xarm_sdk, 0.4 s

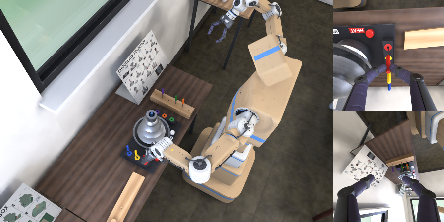R 400 -300 376, 32 55 -77, -86 50 0, 65, tips 0 -41 146, 0 40 147. L 412 517 158, 36 -2 -93, 1 100 -1, 7, tips 0 11 146, 0 -12 146. Base. Camera 104 993 1647, 20 -46 -87, -88 -48 5
right.set_servo_cartesian([400.1, -300.0, 375.9, 179.8, 39.7, -120.3])
right.set_gripper_position(439)
right.move_thumb(0.0, -41.3, 146.0)
right.move_index(0.0, 40.5, 146.5)
left.set_servo_cartesian([412.1, 517.2, 157.5, -179.2, 21.4, 179.8])
left.set_gripper_position(46)
left.move_thumb(0.0, 10.9, 145.6)
left.move_index(0.0, -12.4, 146.4)
base.move(0.0, 0.0, 0.0)

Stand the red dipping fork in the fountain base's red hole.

right.set_servo_cartesian([400.1, -300.2, 375.9, 179.7, 39.8, -120.3])
right.set_gripper_position(443)
right.move_thumb(0.0, -41.5, 146.1)
right.move_index(0.0, 40.9, 146.5)
left.set_servo_cartesian([412.5, 516.8, 154.5, -179.1, 21.5, 179.7])
left.set_gripper_position(49)
left.move_thumb(0.0, 12.9, 145.6)
left.move_index(0.0, -15.4, 146.3)
base.move(0.0, -0.1, 0.0)
